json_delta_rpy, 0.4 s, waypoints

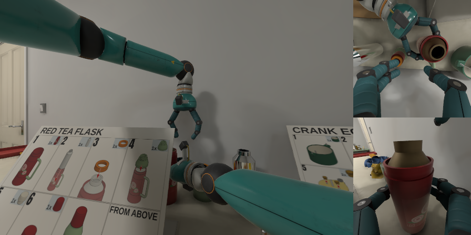R 480 366 117, 30 93 -20, 95 -31 1, 70, tips 0 -47 145, 12 40 146, -12 40 146. L 528 325 229, 0 -1 -100, -34 94 -1, 50, tips 0 33 145, 12 -35 146, -12 -33 146. Base. Head 41 0. Camera 176 59 291, 75 66 0, 66 -75 0

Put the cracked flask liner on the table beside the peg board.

{"right": {"position": {"x": 0.1, "y": 0.0, "z": -1.9}, "rotation": {"roll": -0.2, "pitch": 0.1, "yaw": 0.0}, "grip": 0.44, "thumb": {"thumb_x": 0.0, "thumb_y": 30.8, "thumb_z": -4.4}, "index": {"index_x": 0.0, "index_y": -24.4, "index_z": -4.7}, "middle": {"middle_x": 0.0, "middle_y": -25.1, "middle_z": -5.5}}, "left": {"position": {"x": -48.5, "y": 42.7, "z": 11.1}, "rotation": {"roll": 0.0, "pitch": 0.4, "yaw": 0.0}, "grip": 0.41, "thumb": {"thumb_x": 0.0, "thumb_y": 1.7, "thumb_z": 0.2}, "index": {"index_x": 0.0, "index_y": 1.2, "index_z": 0.0}, "middle": {"middle_x": 0.0, "middle_y": -1.0, "middle_z": -0.4}}, "base": {"forward": -0.2, "left": 0.0, "turn_left": 0.0}, "head": {"pan": 0.0, "tilt": -0.1}}
